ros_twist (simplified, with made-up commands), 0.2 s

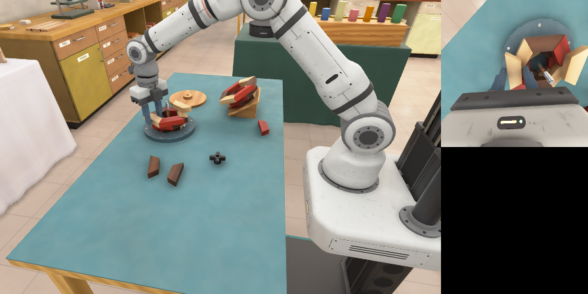R 682 -81 71, 0 0 -100, -49 -87 0, 36. Base. Camera 313 629 513, 16 -79 -59, -98 -19 0

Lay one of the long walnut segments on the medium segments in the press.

twist: {linear: {x: 0.001, y: 0.001, z: 0.022}, angular: {x: 0.00, y: 0.00, z: 0.00}}
gripper: {position: 0.042}
cmd_vel: {linear: {x: 0.000, y: 0.000}, angular: {z: 0.00}}
